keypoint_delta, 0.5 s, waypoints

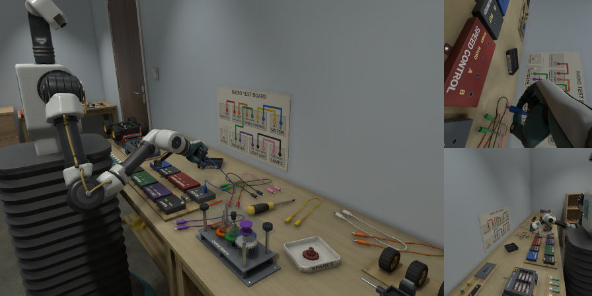R -72 428 1109, 71 70 11, -10 -5 99, 0, tips 18 36 106, 18 56 109, 7 45 62, -10 43 56, -22 42 51. Base. Camera 533, -1 31 95, 100 3 0

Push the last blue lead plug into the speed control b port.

R459534482499502497498502506t502512494i503487492m500500499r499501499l500500499 B500500500
